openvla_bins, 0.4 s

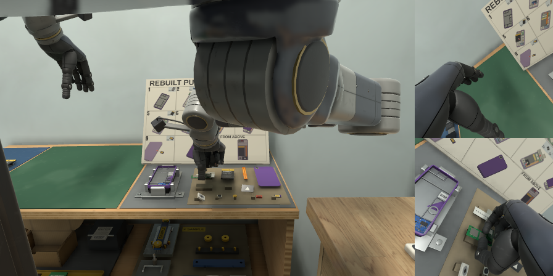R -10 106 734, 2 95 30, 12 -30 95, 1, tips 18 36 106, 19 58 108, 6 45 64, -11 43 56, -22 42 51. L -325 -121 696, 3 95 31, -5 31 -95, 96, tips 15 12 123, 21 -106 124, 4 -106 125, -13 -107 122, -28 -104 102. Base. Camera 362, -3 -95 -31

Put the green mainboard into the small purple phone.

88 112 148 129 127 135 0 128 128 128 128 128 128 128 128 128 128 128 128 128 128 128 128 128 128 128 128 128 255 128 128 128 128 128 128 128 128 128 128 128 128 128 128 128 128 128 128
